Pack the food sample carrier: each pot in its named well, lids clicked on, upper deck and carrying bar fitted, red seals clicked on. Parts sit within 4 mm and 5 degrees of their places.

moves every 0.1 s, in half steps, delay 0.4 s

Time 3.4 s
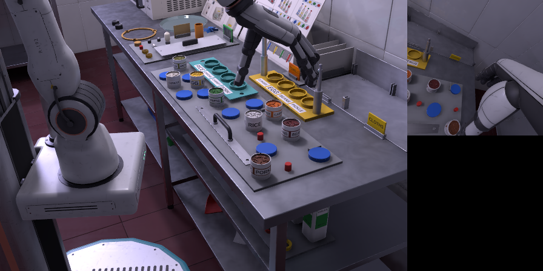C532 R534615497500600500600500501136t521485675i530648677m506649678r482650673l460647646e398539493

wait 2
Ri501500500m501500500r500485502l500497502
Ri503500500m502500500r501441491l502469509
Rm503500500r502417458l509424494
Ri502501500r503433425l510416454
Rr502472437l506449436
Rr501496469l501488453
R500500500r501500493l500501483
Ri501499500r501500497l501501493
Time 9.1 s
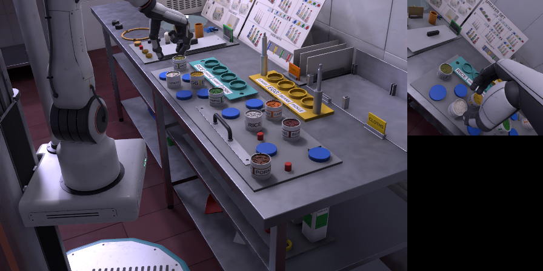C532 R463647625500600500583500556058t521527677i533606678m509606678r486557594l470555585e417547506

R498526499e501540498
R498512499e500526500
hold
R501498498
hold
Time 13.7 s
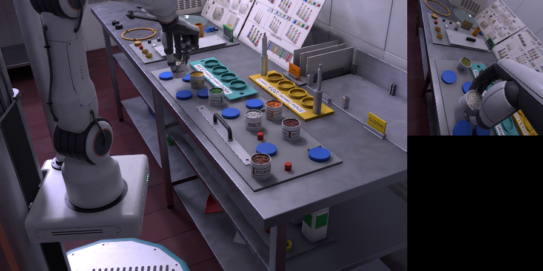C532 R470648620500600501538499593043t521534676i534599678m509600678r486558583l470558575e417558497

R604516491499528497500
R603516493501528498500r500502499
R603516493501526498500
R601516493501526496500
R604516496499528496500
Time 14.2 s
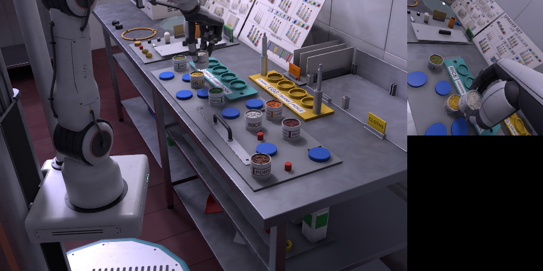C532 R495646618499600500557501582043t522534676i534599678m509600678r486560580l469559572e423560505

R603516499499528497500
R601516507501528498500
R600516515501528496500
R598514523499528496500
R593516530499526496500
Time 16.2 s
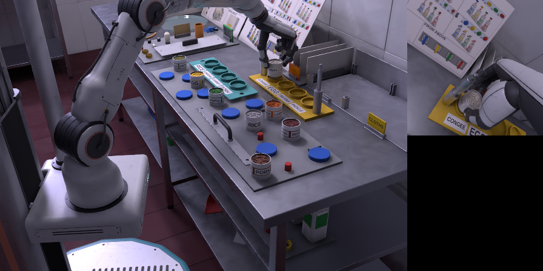C532 R555660627500600500592500539043t523534676i534599678m509600678r486561580l469559572e455581535

R499502497
R499508497
R499512497
R499514497
R501514498
R501514498
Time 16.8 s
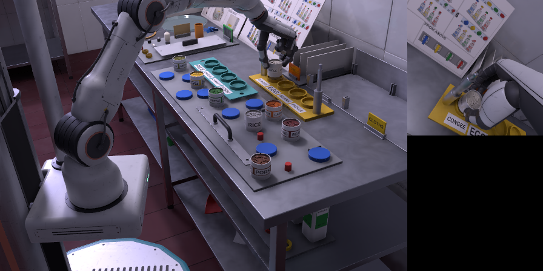C532 R555661627500600500592500539043t523534676i534599678m509600678r486561580l469559572e455581535

R499508497
hold
hold
hold
Rt500508499i499496499m500496499
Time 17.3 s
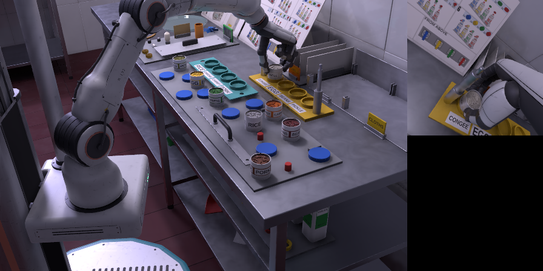C532 R556665627500600500592500539043t523534676i534599678m509600677r486561580l469559572e456581536

Rt501500500i500499500m500499500
Rt500499500i500501500m500501500
Rt500499500i500502500m500502500
Rt500499500i500502500m500503500
Rt500498500i500502500
hold
Ri500502500r500499502l500499502
R496486499t499496500i500504500m500503500r500500505l501496504
R496466499r500498505l500499506
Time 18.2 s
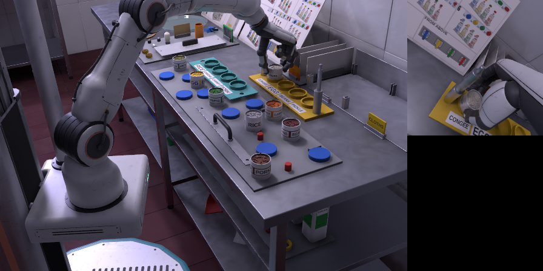C532 R555666627500600500592500539049t523532677i534601678m509603678r486561580l469559572e456581536

R485444493r500495506l501499504
R469430484r500497506l500501505
R447442477r500498505
R423472473l500500502
R407498476r500500503l501500502
R402506483
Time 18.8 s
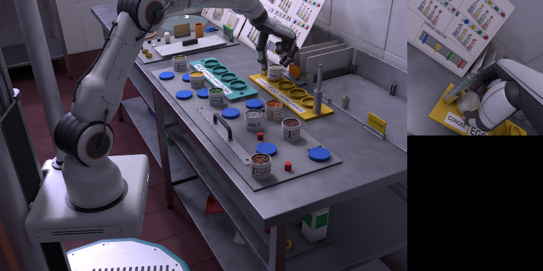C532 R553658626500600500592500539057t522527676i534606678m509606678r486557587l469557578e452578533

R400508491r500501502l501500502
R400510497l500499501
R401510500l500499501
R399510501r500500501
R400508504l501499501
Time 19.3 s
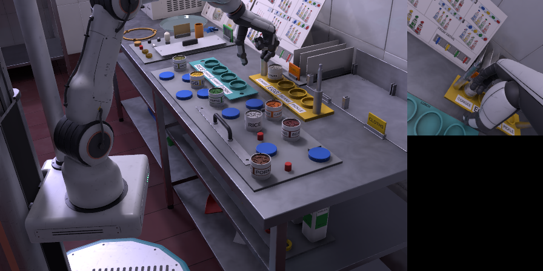C532 R531653621501600501592499539058t522527676i534606678m509606678r486556593l469557583e437567522

R400508504
R405508503
R409508502
R423508503
R445506501
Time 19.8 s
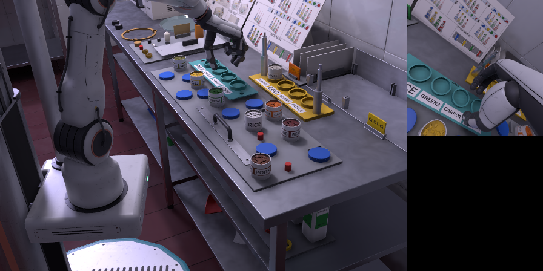C532 R505656622501600501592499539058t522527676i534606678m509606678r486557594l470556584e426562515

R468504500
R485500500
hold
hold
hold
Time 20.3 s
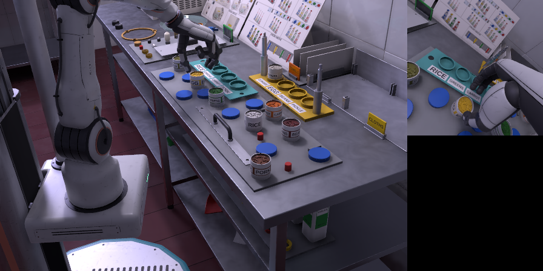C532 R485658622501600500592499539058t522527676i534606678m509606678r486557594l470555585e421561512

hold
R501516498
R501534498t500503500i500497500m500497500
R501540498i500498500m500499500r500500499
R501532498t500508499i499495499m500496499r500501497l500500497
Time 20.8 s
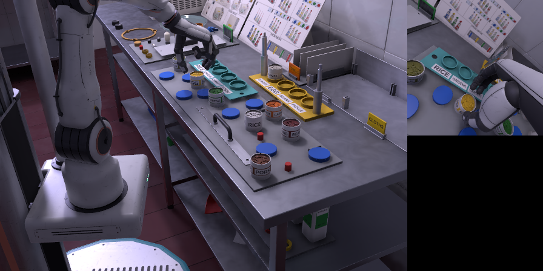C532 R484658623500600500592500539058t522527676i534606678m509606678r486557594l470555585e422561512

R501518498t500501500i500498500m500499500r500501500l501500500
Rt500506499i500496499m500496499r500500499l500500499
Rt499497501i500501501m500500501r500500502l500500502
Rt499500500i500498500m500499500
Rt500501500i500499500r500500501l500500501
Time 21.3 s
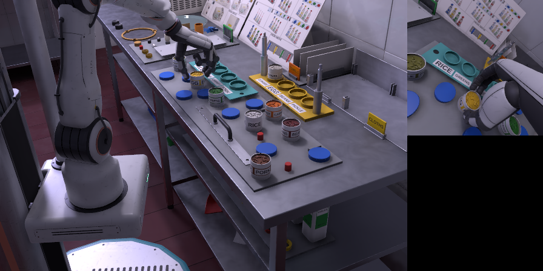C532 R484666622500600500592501539049t522532676i533602678m509603677r486557592l470556583e423562515

Rt501510498i500495499m500495499r500500497l500501497
Rt501516497i499492498m500492498r500500496l501501496
Rt501516497i499492498r500500496l501501496
R501488498i499491498m499492498r500500496l501501496
R503478497t501515497r500500496
R518462495r500500496l501501497
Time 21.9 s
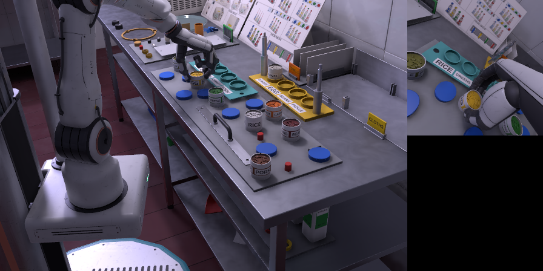C532 R484666623500600500592500539044t522534676i534600678m509601677r486557591l470556582e423561515

R536454493t501516497m500493498r499501496l500501497
R561462488
R585476485i499492499r500501496l500501497
R600488482
R600492482r500501497l500501497
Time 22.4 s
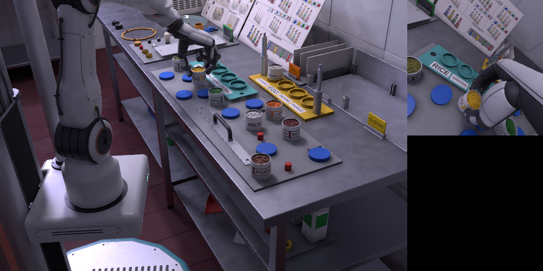C532 R489659622500600500592500539043t521535676i534599678m508600677r486558585l470558577e423561513

R598492481
R600492482r499502499
R603492481
R601492480r499502499
R600492482
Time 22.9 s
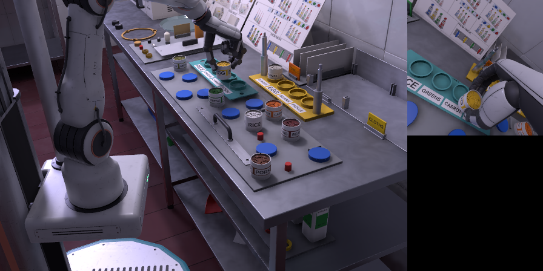C532 R514656618499600500592501539043t521535676i534599678m509600677r486559580l469560572e430563517

R600494482
R600494482
R596496482
R583508485
R565522487
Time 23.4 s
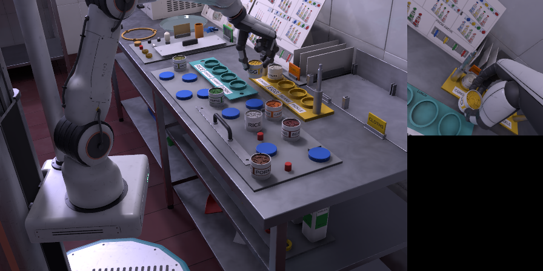C532 R542654613499600499592502539043t521535676i534599678m509600677r485561580l469560572e443568522

R538530491
R516528497
R502514501
R498502499
hold
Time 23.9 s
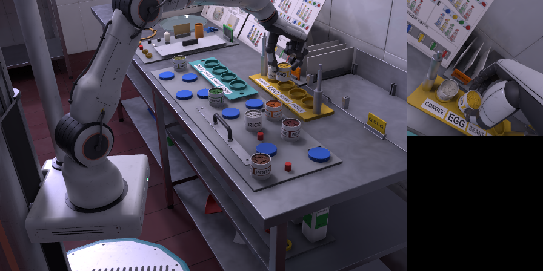C532 R562659609498600500592502539043t521535676i534599678m509600677r485561579l469560572e455576527

hold
hold
hold
R496506499
R496514499
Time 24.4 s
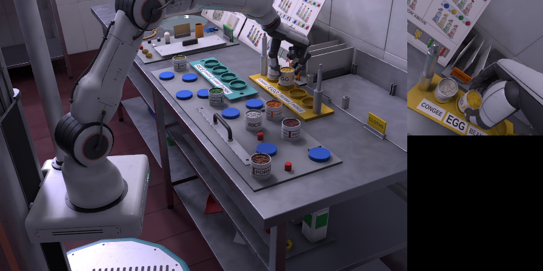C532 R563661609500600500592500539043t521535676i534599678m509600677r485561579l469560572e455576527

R497518497
R499516497
hold
hold
hold
R498500499t501512498i499494499m500495499
